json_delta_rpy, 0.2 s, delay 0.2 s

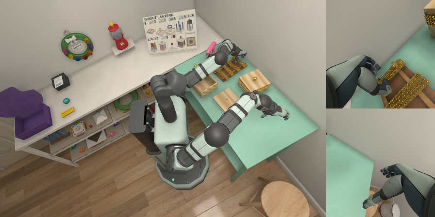R 562 9 248, 0 0 -100, 100 0 0, 81, tips 13 -10 103, 18 89 104, 3 90 105, -11 90 102. L 535 569 47, 2 1 -100, -85 -53 -2, 20, tips 13 -17 90, 14 -62 91, 5 -37 62, -8 -34 56. Base. Camera 189 -397 1173, -18 47 -86, 98 1 -20

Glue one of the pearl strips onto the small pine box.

{"left": {"position": {"x": 3.4, "y": 0.4, "z": -13.3}, "rotation": {"roll": 0.0, "pitch": 0.0, "yaw": 0.5}}}
